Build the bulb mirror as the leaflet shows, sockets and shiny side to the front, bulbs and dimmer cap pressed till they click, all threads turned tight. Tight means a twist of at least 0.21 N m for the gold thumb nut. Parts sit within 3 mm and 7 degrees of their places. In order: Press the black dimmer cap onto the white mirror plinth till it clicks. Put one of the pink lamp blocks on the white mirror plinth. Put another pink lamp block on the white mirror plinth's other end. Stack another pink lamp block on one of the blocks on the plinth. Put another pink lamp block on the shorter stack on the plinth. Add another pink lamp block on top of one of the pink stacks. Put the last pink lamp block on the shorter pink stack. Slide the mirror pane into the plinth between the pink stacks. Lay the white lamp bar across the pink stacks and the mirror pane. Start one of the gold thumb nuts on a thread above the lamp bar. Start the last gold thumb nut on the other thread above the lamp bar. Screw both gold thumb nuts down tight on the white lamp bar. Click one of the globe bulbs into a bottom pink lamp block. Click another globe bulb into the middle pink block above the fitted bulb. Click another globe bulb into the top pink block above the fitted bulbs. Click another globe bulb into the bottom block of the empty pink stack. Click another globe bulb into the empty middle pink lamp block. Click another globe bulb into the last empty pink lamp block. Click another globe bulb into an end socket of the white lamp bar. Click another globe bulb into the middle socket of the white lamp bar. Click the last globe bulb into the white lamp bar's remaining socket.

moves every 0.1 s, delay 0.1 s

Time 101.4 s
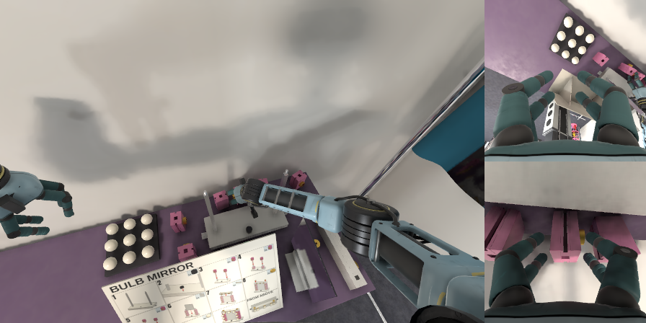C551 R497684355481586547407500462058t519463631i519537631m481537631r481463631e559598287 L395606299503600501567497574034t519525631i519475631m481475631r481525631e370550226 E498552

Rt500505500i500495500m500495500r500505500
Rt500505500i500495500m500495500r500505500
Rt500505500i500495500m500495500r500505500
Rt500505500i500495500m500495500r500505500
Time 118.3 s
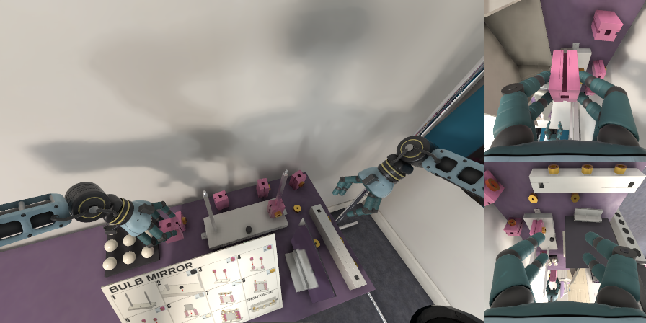C551 R577641322452586485528499404057t518463631i519537631m481536631r481464631e618566260 L444642307547588507476505597033t519524630i519474631m481475631r481525630e372559254 E498552

L506462508503522503500
L511470503506528504500
L514476500507532504500
L515479499508534504500e507496522
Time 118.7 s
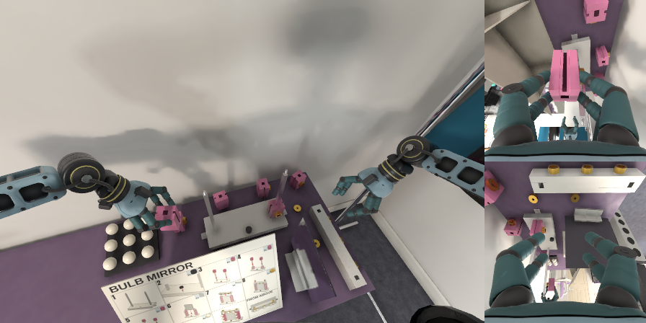C551 R577641322452586485528499404057t518463631i519537631m481536631r481464631e618566260 L446629310544590499502501600033t519524630i519474631m481475631r481525630e372557256 E498552

L515479499507534503500e508493524
L514479498507534502500e510494524
L512478497506534502500
L511478497506535502500
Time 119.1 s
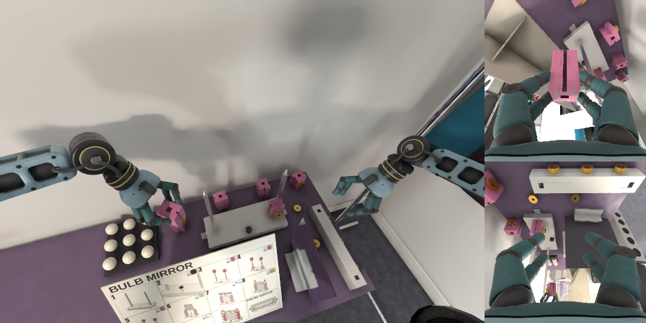C551 R577641322452586485528499404057t518463631i519537631m481536631r481464631e618566260 L451622309538592489542493591033t519524630i519474631m481475631r481525630e375555263 E498552

L510478497506534503500
L509478496505534503500
L507478495505534503500
L505477495504534503500
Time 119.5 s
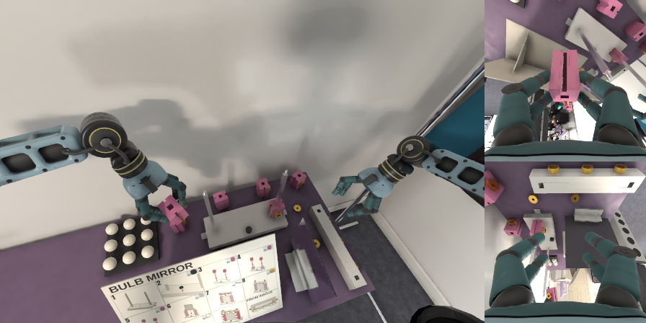C551 R577641322452586485528499404057t518463631i519537631m481536631r481464631e618566260 L454614308529594482575490565033t519524630i519474631m481475631r481525630e378553270 E498552

L504477494503535504500
L503476494503535504500
L502476493502534504500e514488518
L501475493501534504500e515486518
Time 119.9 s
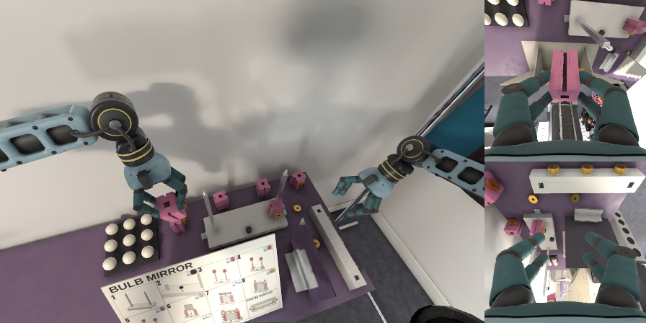C551 R577641322452586485528499404057t518463631i519537631m481536631r481464631e618566260 L455606307516596476596491528033t519524630i519474631m481475631r481525630e382551276 E498552

L499475493500534504500
L499474492499534505500
L497474492498534505500
L497473492497534506500t500480493r500470487
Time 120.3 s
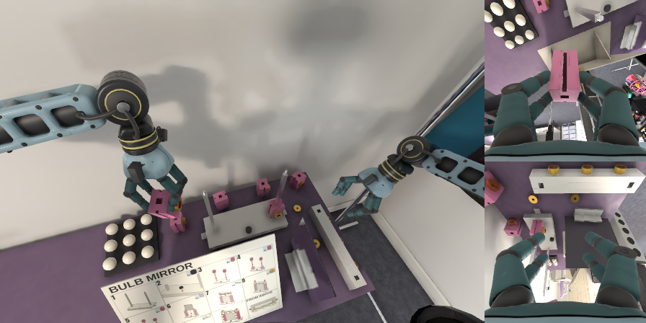C551 R577641322452586485528499404057t518463631i519537631m481536631r481464631e618566260 L455598304500596474599497487033t519524630i519474631m481475631r481525630e387546282 E498552

L496472492496534506500e518480514
L495471492495534507500e519469511
L494471491493533508500e519460507
L494471491492532508500e521456504
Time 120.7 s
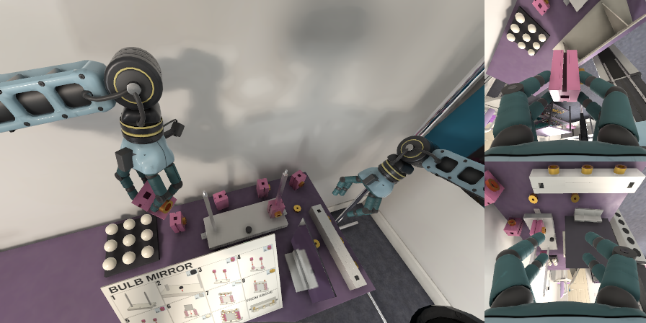C551 R577641322452586485528499404057t518463631i519537631m481536631r481464631e618566260 L453588302481594473586502448033t519524630i519474631m481475631r481525630e392539286 E498552

L494472491491530508500e521458501
L494474492491528507500e520463499
L494479493492522506500e517470497
L495484495493516504500e514476497
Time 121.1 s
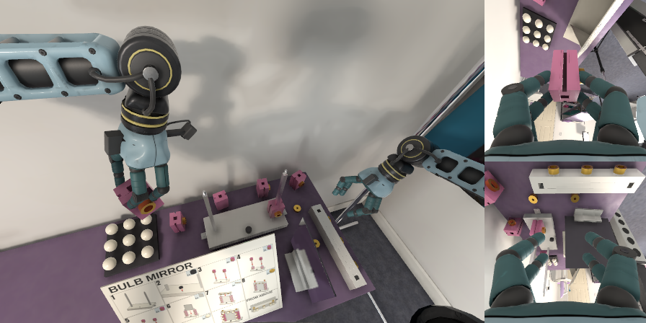C551 R577641322452586485528499404057t518463631i519537631m481536631r481464631e618566260 L451578299463589474561503421033t519524630i519474631m481475631r481525630e399525287 E498552

L497491497496509502500e509485498
L498495498498505501500
hold
hold
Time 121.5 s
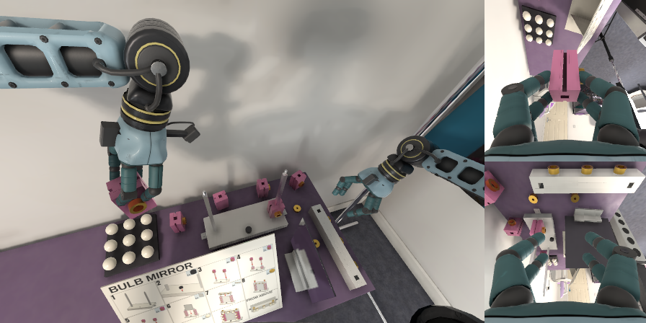C551 R577641322452586485528499404057t518463631i519537631m481536631r481464631e618566260 L450575299457587474552500414033t519524630i519474631m481475631r481525630e402519286 E498552

hold
L499500499500499500500
hold
B499498495
B498493482
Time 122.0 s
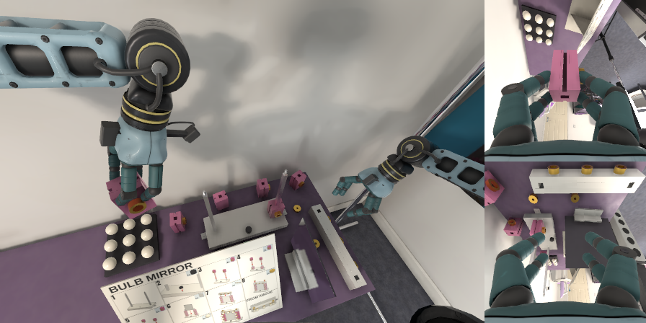C551 R577641322452586485528499404057t518463631i519536631m481536631r481464631e618566260 L450575299457586474552500415033t519524630i519474631m481475631r481525630e402519286 E498552

L500499498 B495486464
R502500498 B493481449
B491477439
B491476438
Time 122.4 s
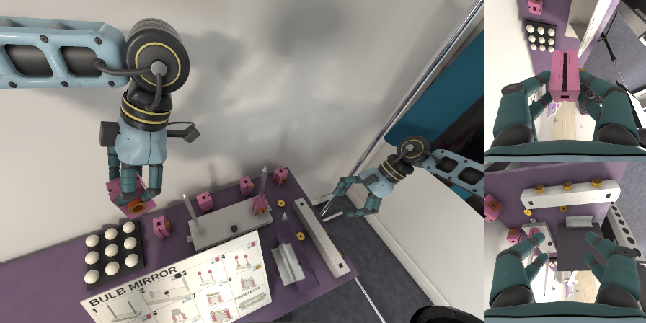C551 R577641321452586485528499404057t518463631i519537631m481536631r481464631e617566262 L450576298457587474552500415033t519524630i519474631m481475631r481525630e401519283 E498552

B491478444
B493484456
B496491473
hold
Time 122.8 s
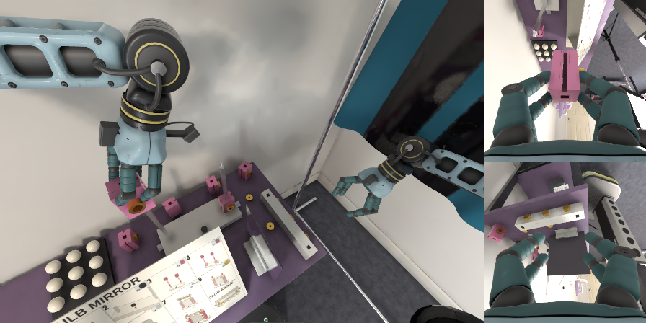C551 R576641322451586485528499404057t518463631i519537631m481536631r481464631e615566262 L449575299457586474552500415033t519524630i519474631m481475631r481525630e399519285 E498552

hold
hold
hold
hold
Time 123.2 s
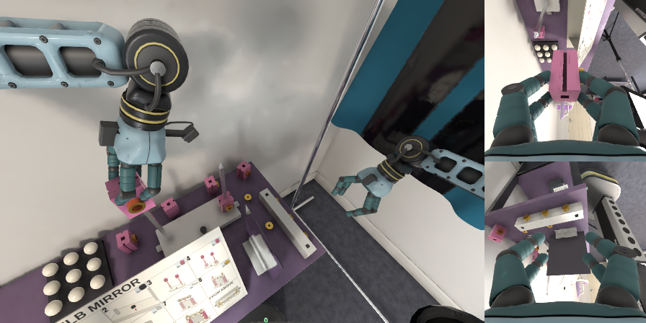C551 R577641322452586485528499404057t518463631i519537631m481536631r481464631e619566260 L450576299457587474552500415033t519524630i519474631m481475631r481525630e403519285 E498552

hold
hold
hold
hold
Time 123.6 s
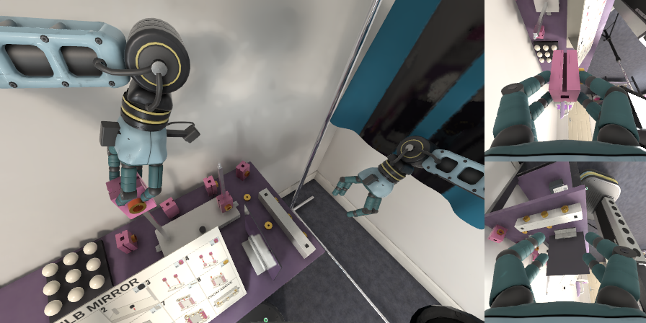C551 R577641322452586485528499404057t518463631i519537631m481536631r481464631e618566260 L450575299457586474552500415033t519524630i519474631m481475631r481525630e402519286 E498552

L498510499e502498500
L499521499e504497501
L498534499e503503504
L497542499e502511508
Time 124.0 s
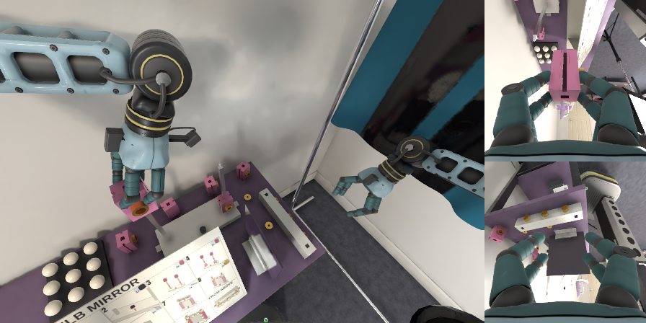C551 R577641322452586485528499404057t518463631i519537631m481536631r481464631e618566260 L450580299457586474552500415033t519524630i519474631m481475631r481525630e403518286 E498552

L496545499e502517511
L496543499e501517510
L496535499
L498526499
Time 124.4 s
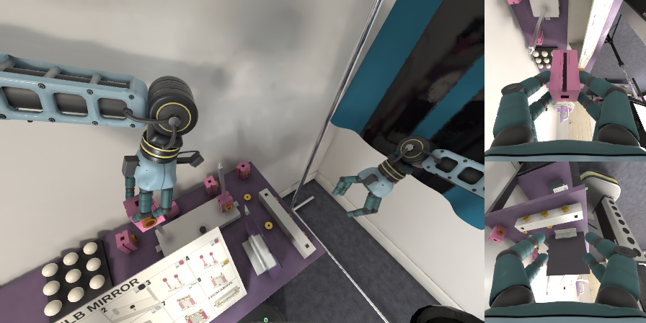C551 R577641322452586485528499404057t518463631i519537631m481536631r481464631e618566260 L449595299457586473552500415033t519524630i519474631m481475631r481525630e404522289 E498552

L499514499
L499506499501500499500
hold
hold
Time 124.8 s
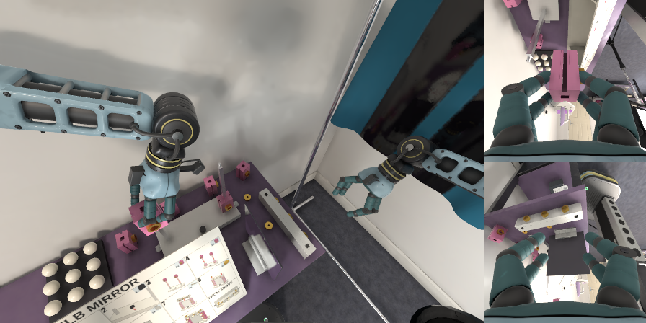C551 R577641322452586485528499404057t518463631i519537631m481536631r481464631e618566260 L448600299457586474552500415033t519524630i519474631m481475631r481525630e404525290 E498552

Lt500481494i500533485
hold
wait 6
L491500506500501500500
L482500514
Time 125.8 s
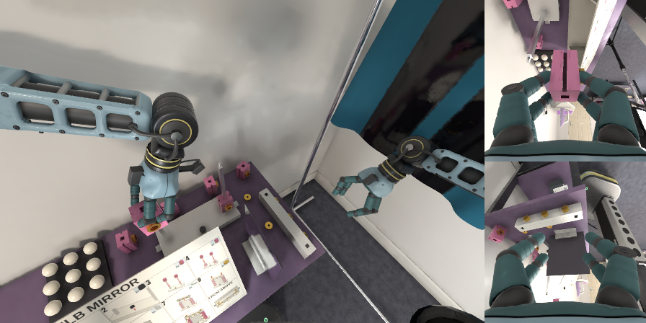C551 R577641322452586485528499404057t518463631i519537631m481536631r481464631e618566260 L448600299457587474552500415034t519524630i519474631m481475631r481525630e404525290 E498552

L474501521
L471501524500501500500
L470501525501501500500
L471502524501501501500
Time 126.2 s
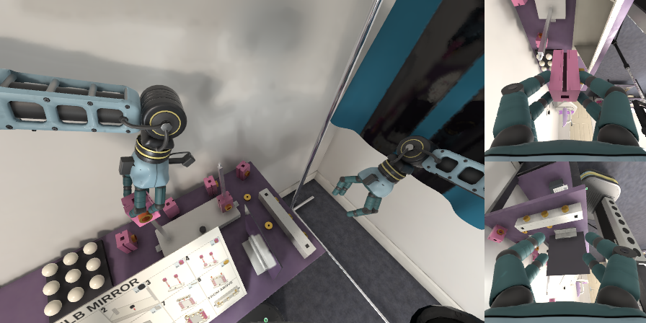C551 R577641322452586485528499404057t518463631i519537631m481536631r481464631e618566260 L441600306457587474551500414034t519524630i519474631m481475631r481525630e400527288 E498552

L475505520501501501500
L482510515e498503500
L489513508
L495515503
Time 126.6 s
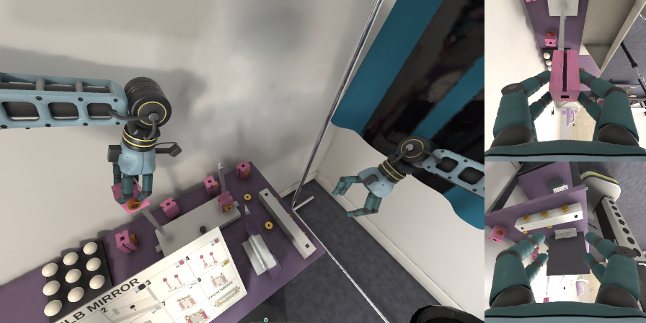C551 R577641322452586485528499404057t518463631i519537631m481536631r481464631e618566260 L433602313457587475551500414034t519524630i519474631m481475631r481525630e397529287 E498552

L499515500
L500514499
L500514499
L499513498
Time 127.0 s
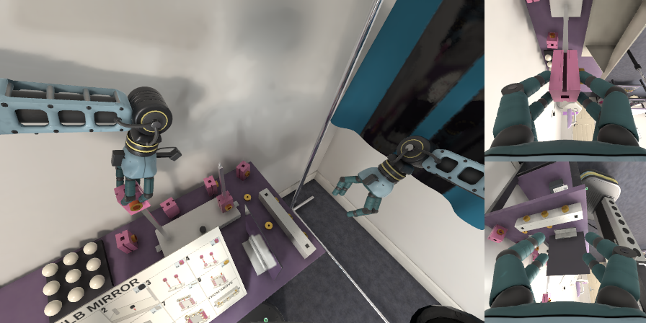C551 R577641322452586485528499404057t518463631i519537631m481536631r481464631e618566260 L432608315456586475551501414034t519524630i519474631m481475631r481525630e398530288 E498552

L499509498
hold
hold
hold
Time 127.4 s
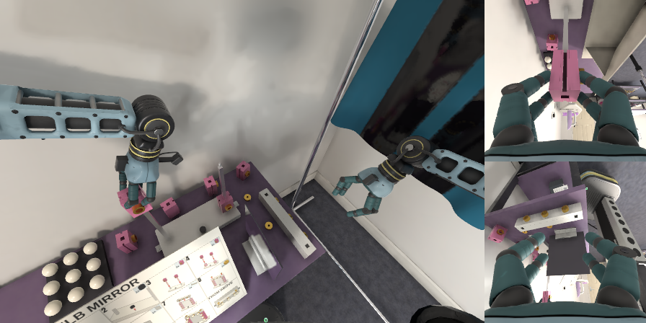C551 R577641322452586485528499404057t518463631i519537631m481536631r481464631e618566260 L432611315456586475551501414034t519524630i519474631m481475631r481525630e398532289 E498552

L499512499
L499525499
L499540499
L499548499
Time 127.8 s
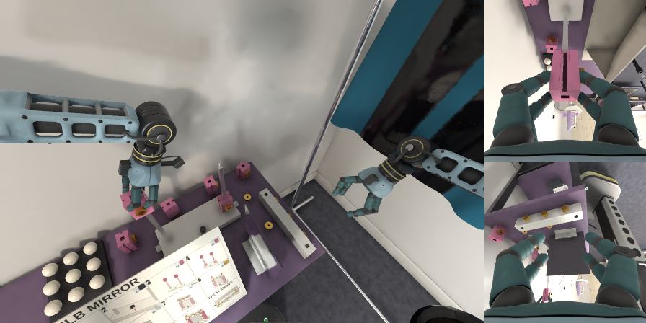C551 R577641322452586485528499404057t518463631i519537631m481536631r481464631e618566260 L432617315456586475551501414034t519524630i519474631m481475631r481525630e398534290 E498552

L499555499e507534511
L499558498e509537511
Re499499503 L499559498e508542508
L499559498e508543505
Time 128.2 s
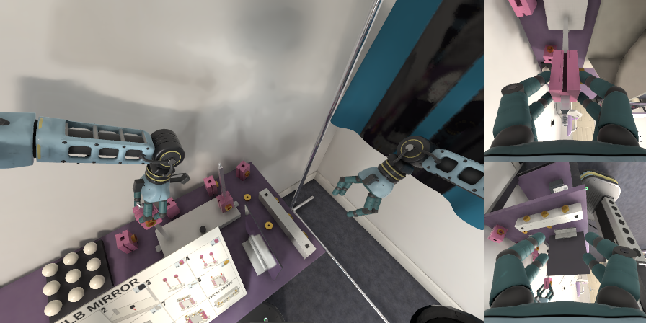C551 R577641322452586485528499404057t518463631i519537631m481536631r481464631e618566260 L432636315456586475551500414034t519524630i519475631m481475631r481525630e401545294 E498552

L499560498
L499559499
L499559499
L499556499
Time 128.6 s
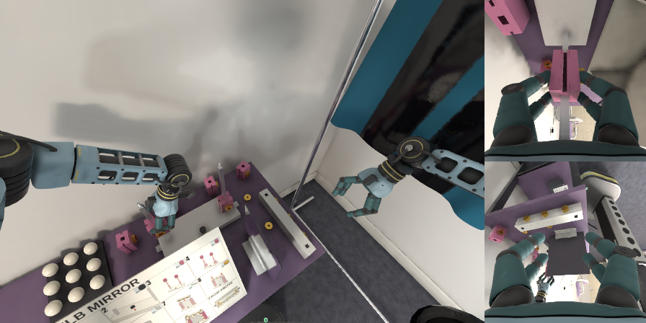C551 R577641322452586485528499404057t518463631i519537631m481536631r481464631e618566260 L432657315456586474551500414034t519524630i519475631m481475631r481525630e406559296 E498552

L499549498e517535499
L499539498e511532495
L499529498
L499520499
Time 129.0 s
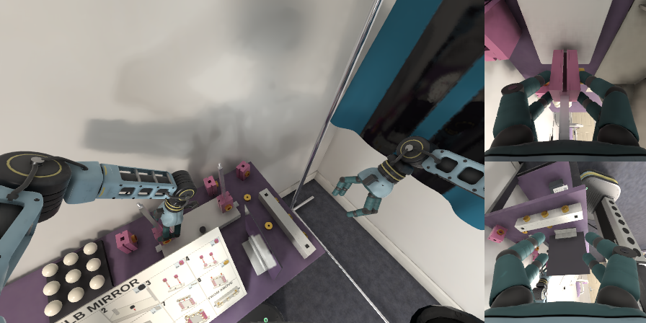C551 R577641322452586485528499404057t518463631i519537631m481536631r481464631e618566260 L432673314456586475551500414033t519524630i519475631m481475631r481525630e411571295 E498552

L499511499
hold
hold
hold
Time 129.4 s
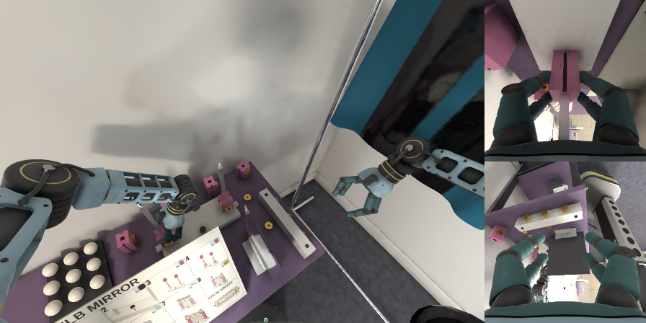C551 R577641322452586485528499404057t518463631i519537631m481536631r481464631e618566260 L432677315456586475551501414033t519524630i519475631m481475631r481525630e413575295 E498552

hold
Lt500490498i500518494m500517495r500484495
Lt500499500i500499500m500499500r500499500
Lt500502500i500498500m500498500r500502500
Lt500504500i500496500m500496500r500504500
Lt500511500i500491500m500491500r500511500
